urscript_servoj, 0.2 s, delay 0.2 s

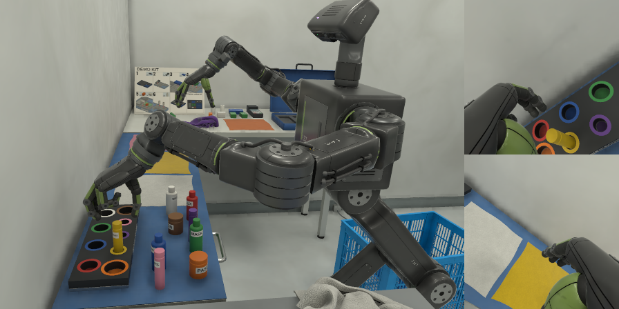R joints 46 89 -14 123 86 -86 33, 383 -379 1059, 0 0 -100, 100 0 0, 96, tips 15 -12 123, 21 106 124, 4 106 125, -13 107 122, -28 104 102. L joints 87 37 -85 92 -124 72 -121, 598 152 921, 1 0 -100, -100 0 -1, 62, tips 15 -8 124, 24 -86 125, 6 -85 125, -10 -40 66, -22 -39 60. Torso joints 354. Base. Camera 491 934 1321, -17 -93 -32, -98 17 5
servoj([0.7983, 1.5499, -0.2410, 2.1436, 1.5067, -1.5079, 0.5788]) # right
rq_move(0) # right
set_thumb([0.015, -0.012, 0.123]) # right
set_index([0.021, 0.106, 0.124]) # right
set_middle([0.004, 0.106, 0.125]) # right
set_ring([-0.013, 0.107, 0.122]) # right
set_little([-0.028, 0.104, 0.102]) # right
servoj([1.5219, 0.6479, -1.4865, 1.6033, -2.1578, 1.2592, -2.1164]) # left
rq_move(89) # left
set_thumb([0.015, -0.008, 0.124]) # left
set_index([0.024, -0.086, 0.125]) # left
set_middle([0.006, -0.085, 0.125]) # left
set_ring([-0.010, -0.040, 0.066]) # left
set_little([-0.022, -0.039, 0.060]) # left
set_torso([0.354])
set_base([0.000, 0.000, 0.0000])

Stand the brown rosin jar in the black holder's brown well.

servoj([0.7975, 1.5525, -0.2414, 2.1438, 1.5083, -1.5053, 0.5786]) # right
servoj([1.5345, 0.6393, -1.4837, 1.6569, -2.1617, 1.3029, -2.0675]) # left
set_index([0.023, -0.085, 0.125]) # left
set_little([-0.021, -0.039, 0.060]) # left
